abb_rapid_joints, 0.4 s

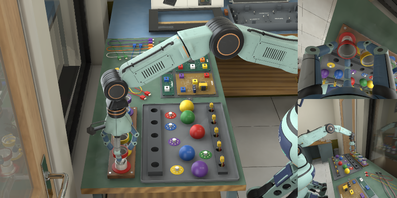R joints -13 52 53 -2 66 105, 630 147 91, 0 0 -100, -3 -100 0, 57, tips 0 -36 146, 32 18 146, -31 18 146. Torso joints 256. Base. Camera 504 1289 1061, 2 -83 -56, -100 0 -3
MoveAbsJ [-12.9,52.2,53.4,-2.3,65.8,105.4], vmax, fine, tool0;
g_MoveTo 56.8;
Set_thumb [0.0,-36.4,146.5];
Set_index [31.6,18.0,146.4];
Set_middle [-31.3,18.5,146.4];
Set_torso [255.9];
Set_base [0.0,0.0,0.0];

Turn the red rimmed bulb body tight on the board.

MoveAbsJ [-12.9,52.2,53.5,-2.3,65.7,57.4], vmax, fine, tool0;
g_MoveTo 57.1;
Set_thumb [0.0,-36.6,146.5];
Set_index [31.3,18.3,146.4];
Set_middle [-31.0,18.1,146.4];
